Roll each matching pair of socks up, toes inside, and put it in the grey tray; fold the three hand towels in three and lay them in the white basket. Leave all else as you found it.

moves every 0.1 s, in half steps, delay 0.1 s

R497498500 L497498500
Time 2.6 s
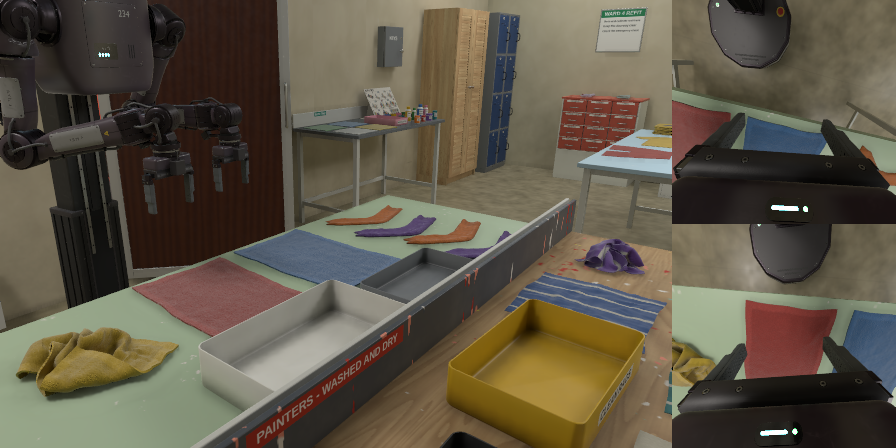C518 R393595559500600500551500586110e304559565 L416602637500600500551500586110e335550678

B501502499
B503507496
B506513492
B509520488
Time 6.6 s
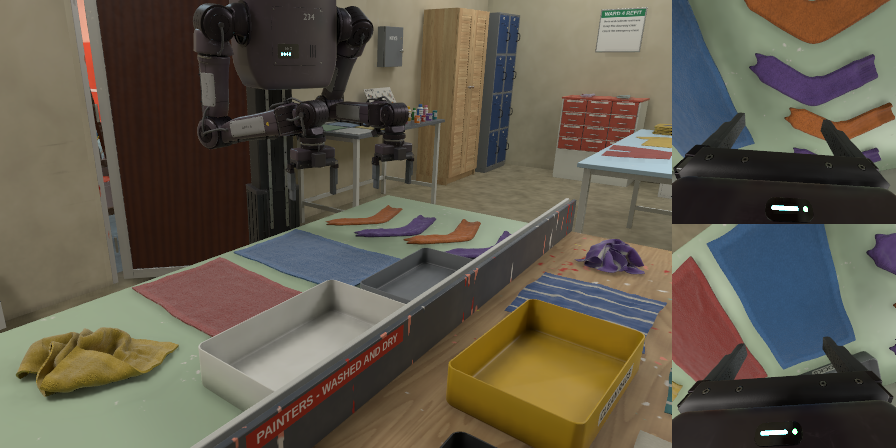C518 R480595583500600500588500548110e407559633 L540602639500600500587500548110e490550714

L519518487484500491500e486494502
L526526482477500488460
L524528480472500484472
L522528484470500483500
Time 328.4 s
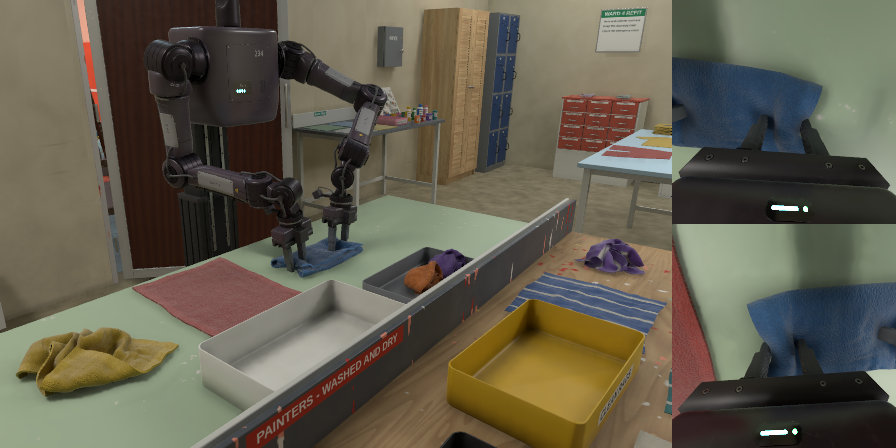C518 R469644576509599510563487576038e385583614 L497643610492599490563513577042e524541680

R503506507 L495506496501500498495
R501506506499500502495 L495506496
R501508508 L494506498501500498495
R501508506500500500495 L494508498
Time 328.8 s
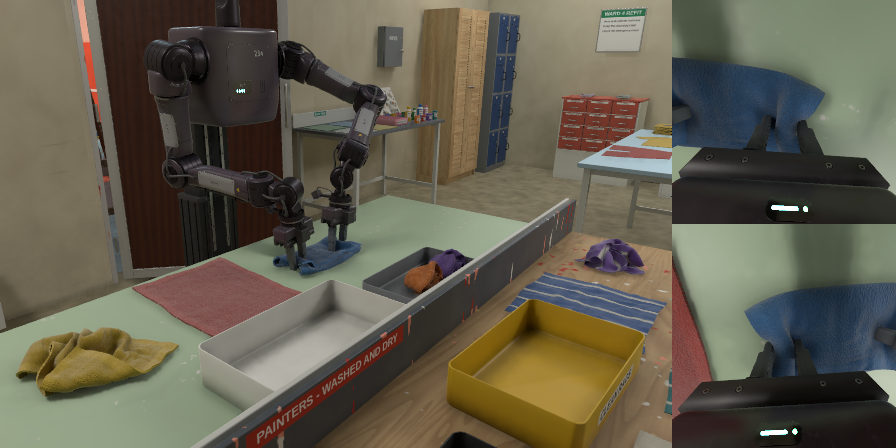C518 R470643577509599509563487577028e385583613 L496643609492599489563513577033e524541679

L497508500503500500495
R498508503500500503495
L499508502503500500495
R496508502499500502495
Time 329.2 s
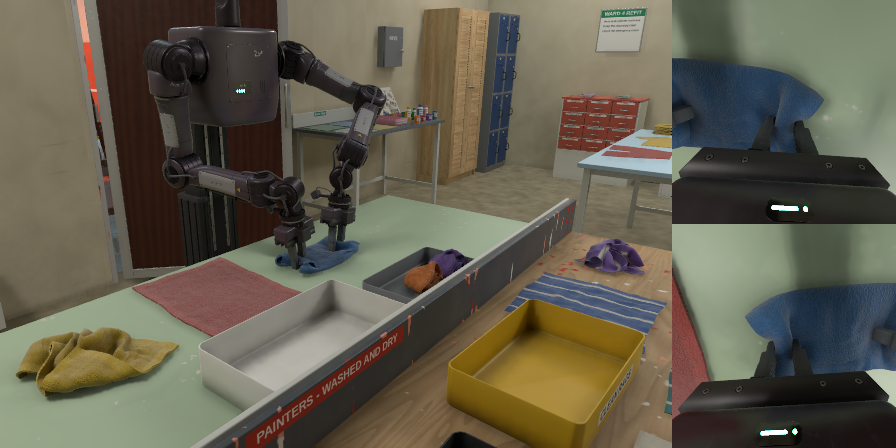C518 R470643577509599510563487577021e386583613 L495643608492599490563513576024e523541678

L499508504501500498495
R494508501499500502495
L501508506504500498495
R494508501500500503495
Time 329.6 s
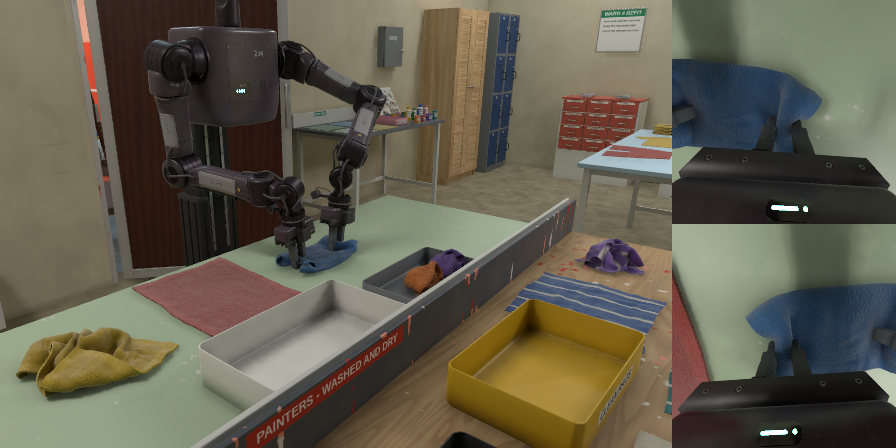C518 R470643578509599509563487577019e385583613 L495643608492599489563514576020e523541678

L501510506501498498495
R494508501499500502504 L501510506501498498500
L501508506504500498495
hold
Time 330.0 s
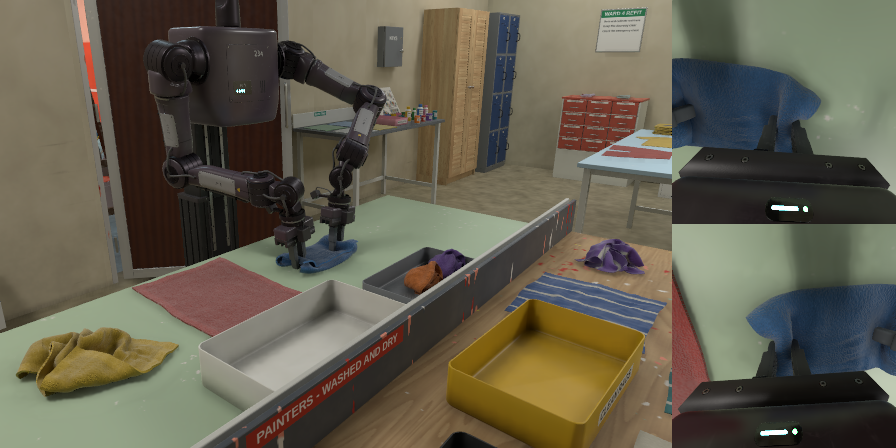C518 R470643578509599510563487577018e385583614 L495643608492599489563513577018e523541678

L501510506503500500504
hold
hold
R497500500 L501500506502500497500
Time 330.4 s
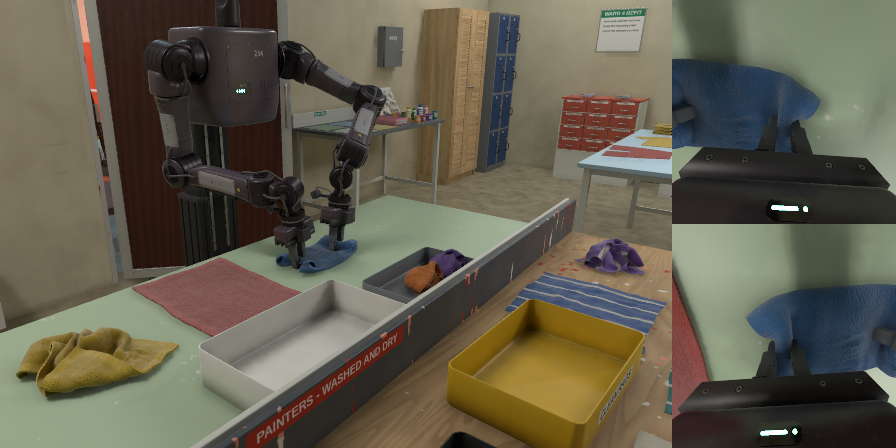C518 R470643578510599510563487577018e385583614 L495643608491599490563513576018e523541678

R497490500 L501490506
R499476502498502503500 L502478501501498496504
R502462501497502500504 L502464497501498496500
R508454496 L505454494501500496504
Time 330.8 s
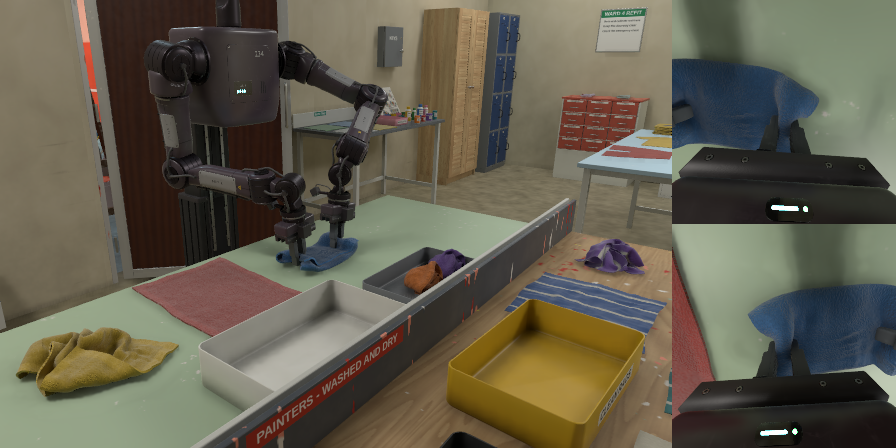C518 R471640577508599509564488576017e385583613 L496640608494599490563512577015e524541678

R511454491 L510454490500500497500
R518456486 L516458485e509474491
R522460479498500499500 L523460482
R526464477 L525464479500500497500
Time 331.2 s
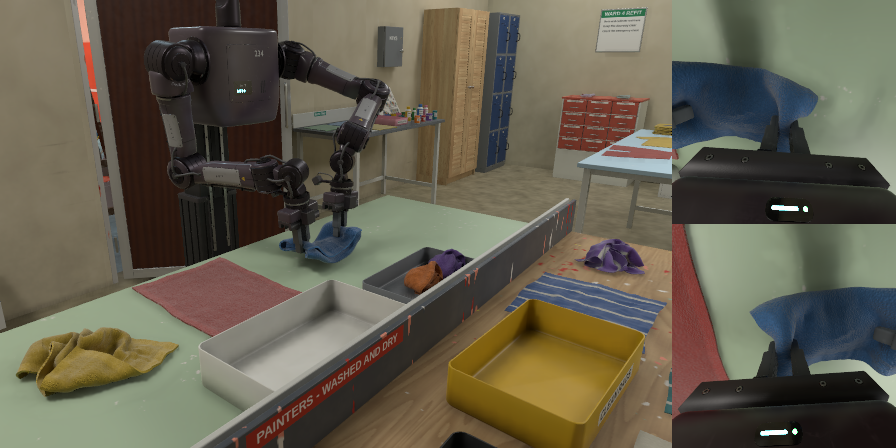C518 R474630575509599508563488576017e389583613 L499630605495599490563511577014e526536677

R526470477498500499500 L525470479
R525476479497500498500 L526474477500498497500
R522480479 L524480480500498497500
R517486483498500499500 L517486483
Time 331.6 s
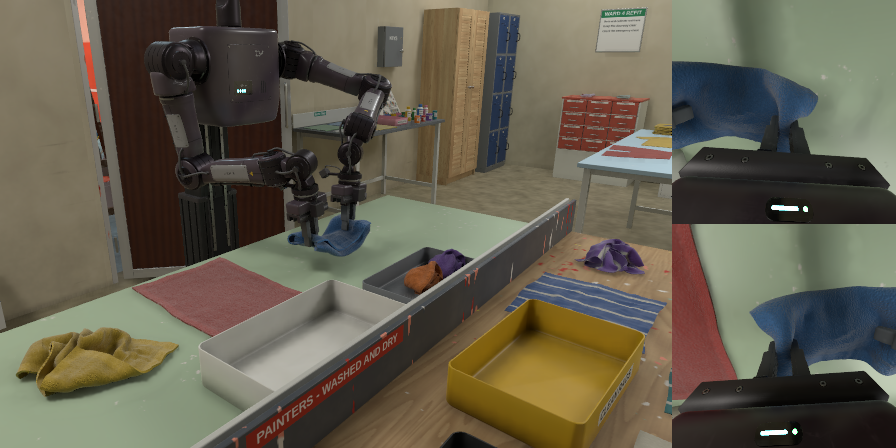C518 R480624570510599507563488577017e395583610 L505624600496599489563511577014e526532675

R513492489 L511492488498500499500
R505496496 L505496496
hold
hold
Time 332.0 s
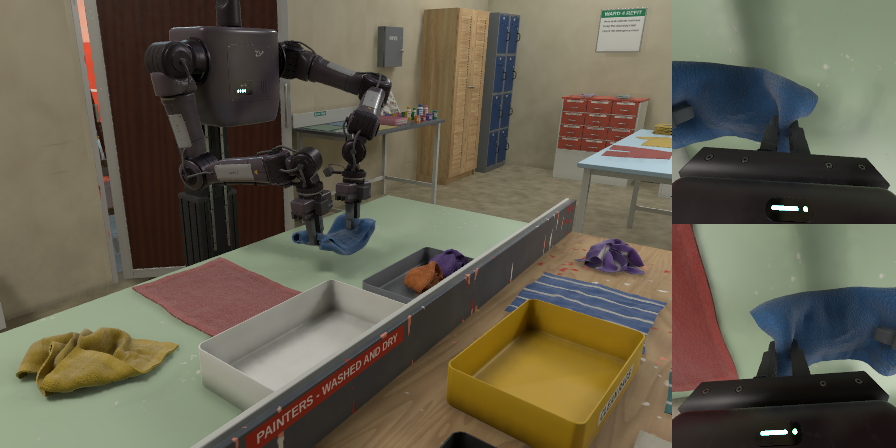C518 R483622568510599506563489577017e399582608 L507622598497599488563511577014e527531674

R497500500
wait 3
R498500499
hold
hold
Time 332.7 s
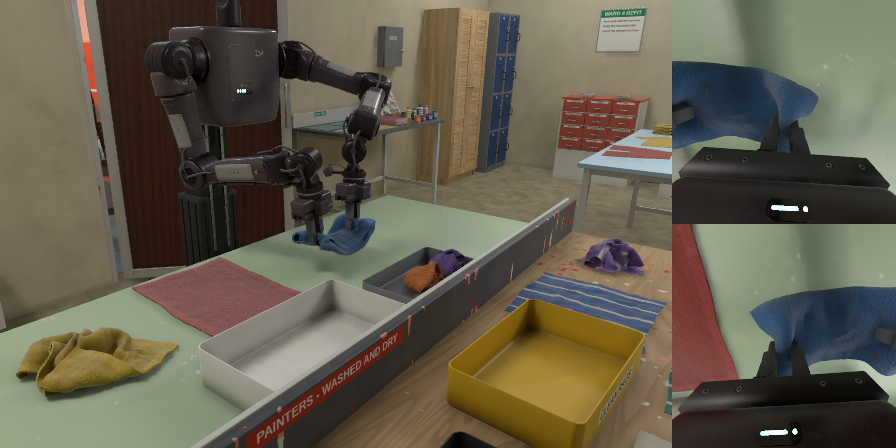C518 R483623568510599506563488577017e399582608 L507623598497599488563511577014e527531674

hold
B500498500
B501491500
B503482500
R494500495 B505472500
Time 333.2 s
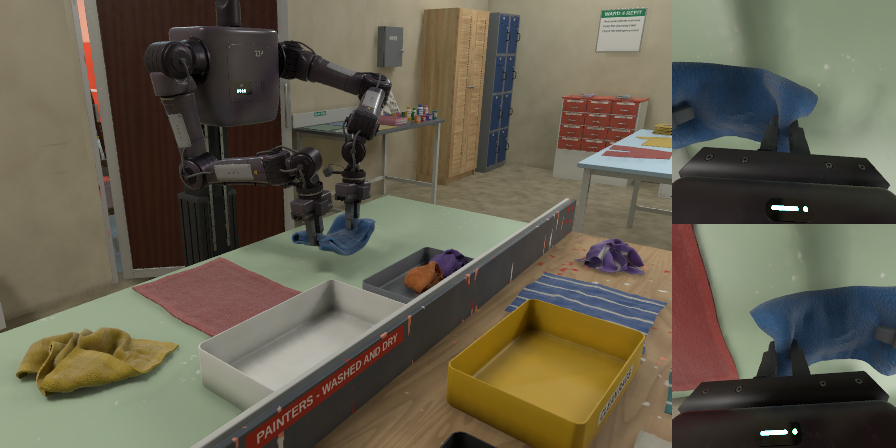C518 R483623567510599506563489577017e398582606 L507623597497599488563511577014e526531673

B506463500
B507455500
B508449500
B509445500
